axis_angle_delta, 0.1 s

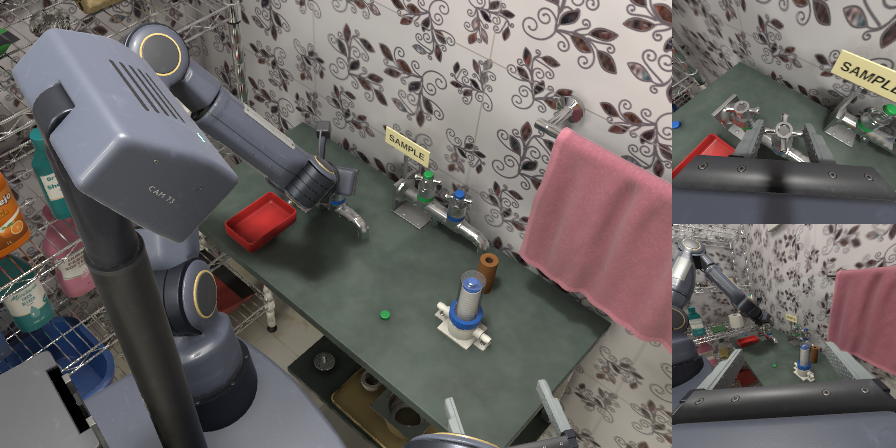R 310 -209 293, 45 89 -7, 89 -44 5, 110. L 482 362 139, 59 47 -65, 62 -79 0, 53. Base. Camera -113 -440 1123, 39 53 -75, 80 -60 0

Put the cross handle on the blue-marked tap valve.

right position: 0.0 0.0 0.0; rotation: 0.10 -0.99 0.10 0.1
left position: 0.0 0.0 -0.9; gripper: 4.7
base: 0.0 0.0 0.0
